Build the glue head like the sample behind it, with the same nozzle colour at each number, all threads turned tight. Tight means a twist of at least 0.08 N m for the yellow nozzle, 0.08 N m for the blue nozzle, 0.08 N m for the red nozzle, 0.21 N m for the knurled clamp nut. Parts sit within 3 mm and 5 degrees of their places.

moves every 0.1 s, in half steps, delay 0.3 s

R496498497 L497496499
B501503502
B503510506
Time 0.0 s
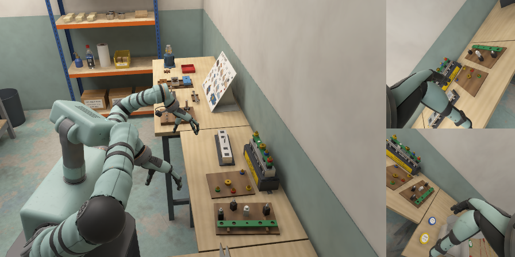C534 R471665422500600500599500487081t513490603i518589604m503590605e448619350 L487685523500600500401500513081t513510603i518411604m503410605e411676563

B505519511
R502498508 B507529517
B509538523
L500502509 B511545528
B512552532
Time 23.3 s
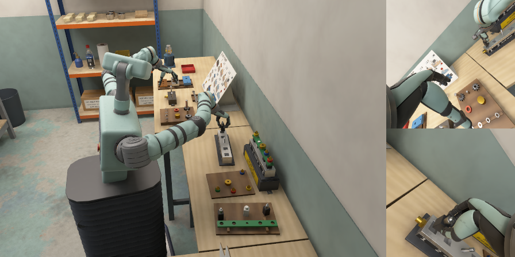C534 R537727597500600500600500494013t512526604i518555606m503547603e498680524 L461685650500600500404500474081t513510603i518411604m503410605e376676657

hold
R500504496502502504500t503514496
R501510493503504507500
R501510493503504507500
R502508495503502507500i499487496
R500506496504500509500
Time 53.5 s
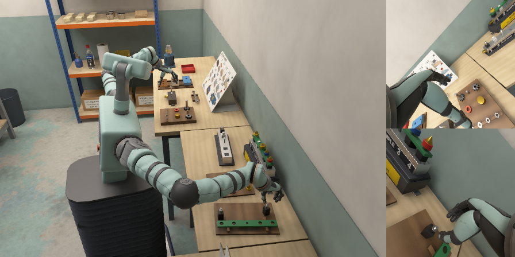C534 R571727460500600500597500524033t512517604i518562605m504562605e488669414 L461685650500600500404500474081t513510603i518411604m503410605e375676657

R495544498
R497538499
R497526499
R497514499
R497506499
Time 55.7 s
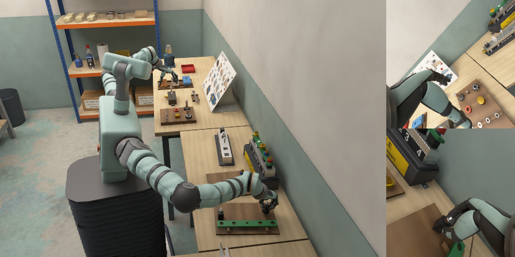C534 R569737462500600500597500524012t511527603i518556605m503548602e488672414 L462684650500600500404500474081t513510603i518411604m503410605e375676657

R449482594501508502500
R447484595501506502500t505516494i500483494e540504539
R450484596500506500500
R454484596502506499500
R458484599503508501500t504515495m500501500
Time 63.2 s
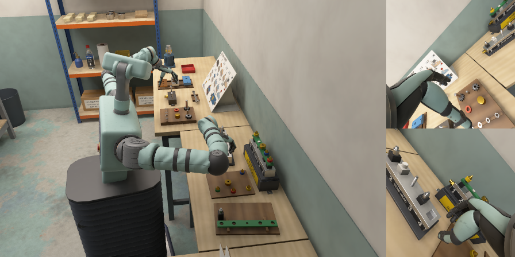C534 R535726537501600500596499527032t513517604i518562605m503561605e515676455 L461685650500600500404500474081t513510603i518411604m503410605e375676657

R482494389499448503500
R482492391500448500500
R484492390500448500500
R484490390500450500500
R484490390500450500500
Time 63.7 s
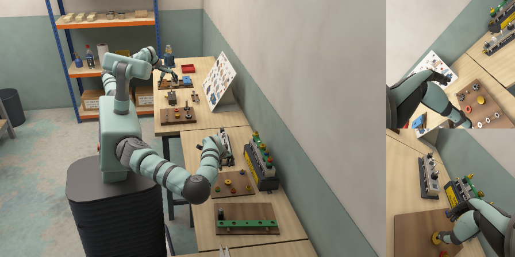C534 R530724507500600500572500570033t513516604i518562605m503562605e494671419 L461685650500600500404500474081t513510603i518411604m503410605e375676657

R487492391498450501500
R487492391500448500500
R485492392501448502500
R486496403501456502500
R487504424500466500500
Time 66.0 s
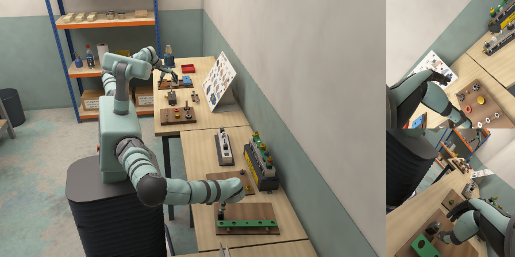C534 R522727455500600500495500600033t513516604i518562605m503562605e465655405 L461684650500600500404500474081t513510603i518411604m503410605e376676657

R499540503
R500526500
R500514500
R497506499
hold
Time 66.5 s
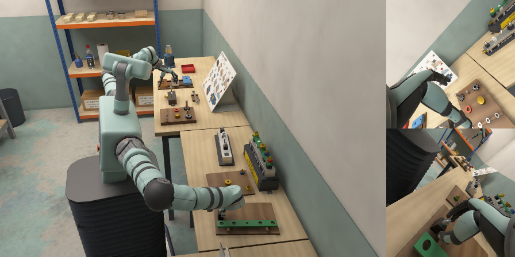C534 R523738457500600500495500600033t513516604i518562605m503562605e469660406 L462684650500600500404500474081t513510603i518411604m503410605e376676657

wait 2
Rt500505500i500494500m500495500
Rt500511500i500489500m500490500
Rt500506499i500496499m500499500
Rt499500500i500498500m500499500
Rt500498500i500499500m500496500
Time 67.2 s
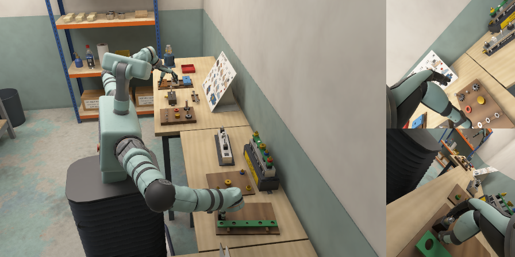C534 R523739457500600500495500600031t513517604i518561606m503561605e470661406 L461684650500600500404500474081t513510603i518411604m503410605e376676657

Rt501507499i500493499m500496500
Rt502516496i499488497m500494498
Rt502522493i499485495m500494497
R499490507500502500500t502520493
R501474522500506500500t503519493i499483494
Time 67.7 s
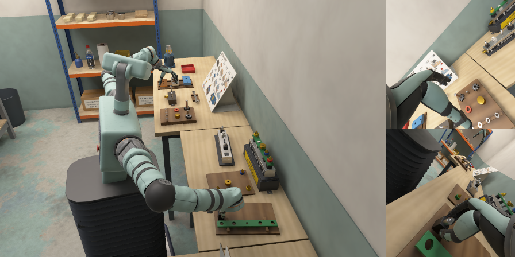C534 R523739457500600500495500600019t513522604i518554606m503554605e470661406 L461684650500600500404500474081t513510603i518411604m503410605e376676657

R506464546500520500500m500498500
R511466576500538500500i499482493
R513472595500550500500
R514476602502554499500e533512513
R513480604502554499500t504517494i500483494m501499500e548516522
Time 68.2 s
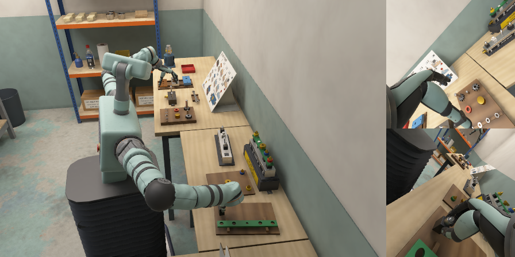C534 R524735462500600500503500600013t511526604i517554606m503550603e470660406 L462684649500600500404500474081t513510603i518411604m503410605e376676657

R512480607502554499500
R514480606502554499500
R514480606502556499500t504516495i499484494m500500499
R516480605501556497500t504515495i498485495m499500500
R518480604501556497500
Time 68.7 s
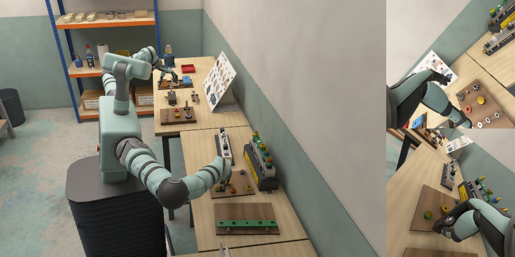C534 R528730490499600499550501587013t512526604i518554606m504550604e481664410 L461685650500600500404500474081t513510603i518411604m503410605e376676657

R516480605501556497500i498484494
R516482605499556498500
R513482604499556498500
R513484604499556498500
R512490592499548498500
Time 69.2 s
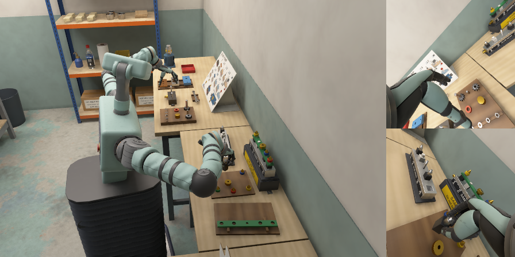C534 R533725519499600501587500550013t512526604i518555606m503550604e505673432 L462685650500600500404500473081t513510603i518411604m503410605e376676657

R510496573499536498500
R506504546499522498500t504514495m501501500
R501512517500510500500i499485495
R500514500i499484494
R498508496t504516495i499483494
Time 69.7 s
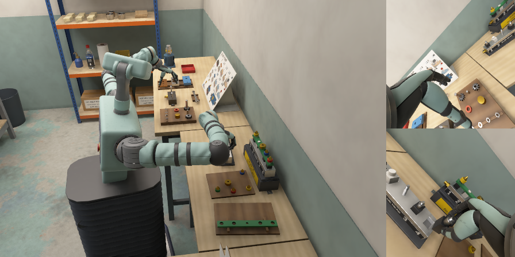C534 R537723545500600500600500506013t512526604i518554606m503550604e517670468 L461685650500600500404500473081t513510603i518411604m503410605e376676657

R498504496t504518494i500482493m500499500
Ri500481493
hold
hold
Ri498483494m500501501
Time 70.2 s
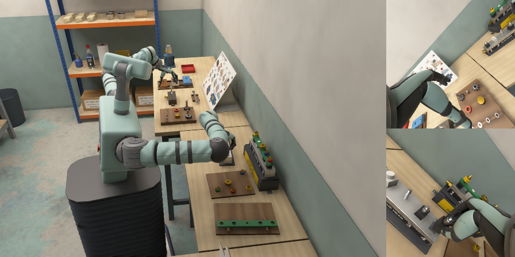C534 R538726547500600500600500501014t513526604i517554606m504550604e517672472 L461685650500600500404500474081t513510603i518411604m503410605e375676657

Rt504517494i498484494
Rt504516495
R497496499t504514496i498485495
R497494499i498486495
R499486498499510498500t503513496m500501500
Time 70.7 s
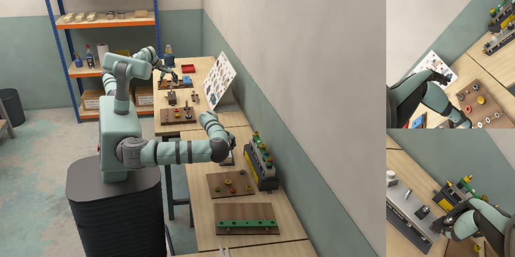C534 R538726547500600500600500502013t512526604i519554606m504550605e517672472 L461685650500600500404500474081t513510603i518411604m503410605e375676657

R501480497499518498500
R502478499500520500500t503512496i500487495
R500480500500516500500t503513496i500485495
R499496498500510500500t503514495i499484494
R498510496t503517494i499482494m500499500
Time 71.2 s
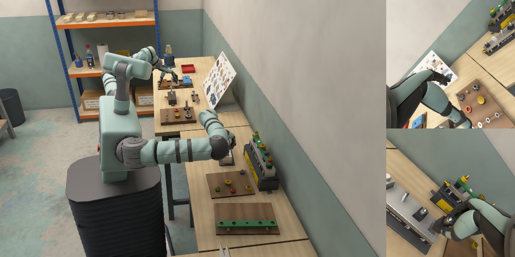C534 R538724547500600500600500495014t513526604i517555606m503550605e517670474 L461685650500600500404500474081t513510603i518411604m503410605e375676657

R498510496t503518494i499482493
R498506496t504519493i499480492m500498499
Rt504518494i498481493m500496498
Rt505517494i497483494
hold
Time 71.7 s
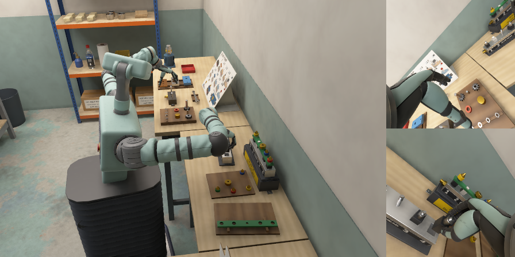C534 R538724548500600500599500486014t512526604i519554606m503550605e517668477 L461685650500600500404500474081t513510603i518411604m503410605e376676657

Rt505516495i498484494m500499500
R499496498t504515496i500485495m500501501
Rt503514496
Rt502512496i499486495m500502500
R496502497t502510497i499488496m500502500
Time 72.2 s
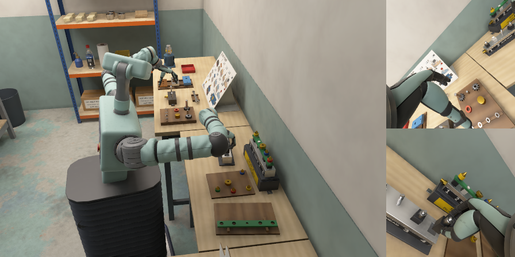C534 R538725548500600500599500486012t513526604i517554606m503547603e517669476 L461685650500600500404500474081t513510603i518411604m503410605e375676657

R495508498t502509498i499489497
R495510498t502511497i499487496
R497508499t503514496i498485495m500499500
R499504498
Rt503513496i499486495
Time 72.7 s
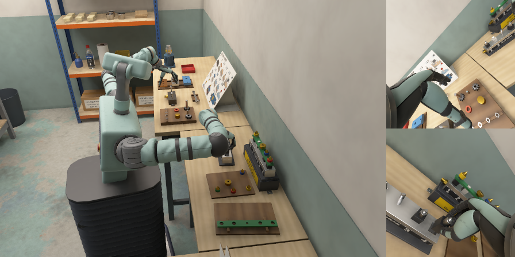C534 R538726548500600500599500486014t513525604i519554606m503549604e517669477 L461685650500600500404500474081t513510603i518411604m503410605e375676657

R498498496i500487496
hold
Rt502512497i499488496m500501500
Rt502511497
hold
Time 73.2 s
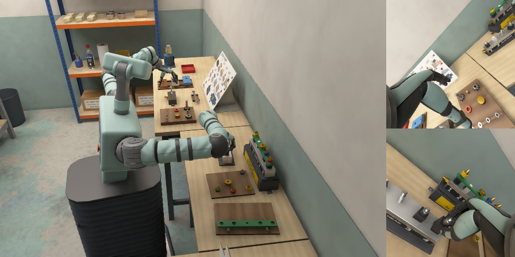C534 R538728548500600500599500486014t513525604i518554606m503549604e517670477 L461685650500600500404500474081t513510603i518411604m503410605e375676657

hold
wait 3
R498496496t502512496i499487495m500499500
hold
Rt502513496
Rt503515496i499486495
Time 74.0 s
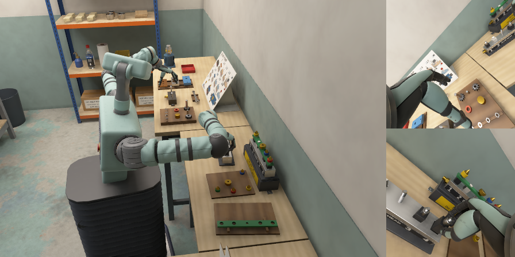C534 R538728548500600500599500486014t513525604i518554606m503549604e517670477 L461685650500600500404500474081t513510603i518411604m503410605e375676657

Rt503519494i499484494m500498499
R500500496
R504502494500498500500t503518494
R502502495t504516495i498485495m501500500
R500500496502500499500
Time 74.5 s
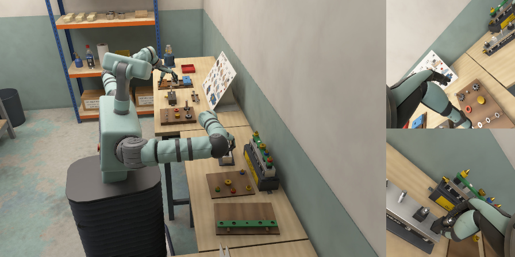C534 R538728547500600500599500486013t513525604i518553605m503548604e517670477 L461685650500600500404500474081t513510603i518411604m503410605e375676657

R499502498t504515496i498486495m500501501
R499502498t504514496i499486495
R499506498t504513496i499487495
R499510498t504512497i499488496m500502501
R501496497t504512497
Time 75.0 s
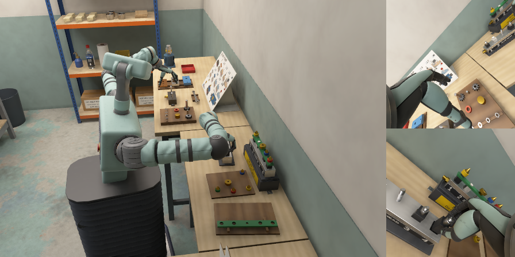C534 R539729547500600500599500487013t512525604i518554606m504548603e517672476 L461685650500600500404500474081t513510603i518411604m503410605e375676657

hold
R499498498
hold
hold
hold
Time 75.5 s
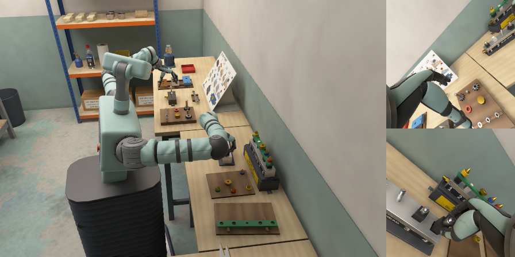C534 R539729547500600500599500487014t513524604i517553605m503549604e517672476 L461685650500600500404500474081t513510603i518411604m503410605e376676657

R498492496
R498488496
R499484498
R499482498
R498486496
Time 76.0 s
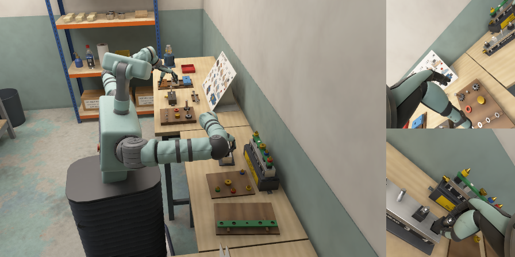C534 R539729547500600500599500487014t513524605i517553605m503549604e517671476 L461685650500600500404500474081t513510603i518411604m503410605e376676657

R498492496t501512496m500500499
hold
R499496498
Rt502515495i500486495m500499499
Rt503519494i500483494m500497499
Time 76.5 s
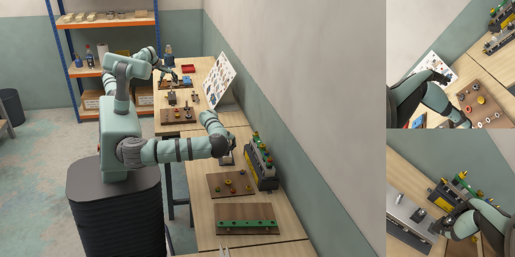C534 R539726547500600500599500487014t513524605i517553606m503549604e517670475 L461685650500600500404500474081t513510603i518411604m503410605e375676657

Rt503521493i500482493
hold
R497498499500498500500t504519494i498483494m500499500
R496500500502494499500t504517494i498484494m500501500
R491504500505490497500t505515496i498486495m500501501
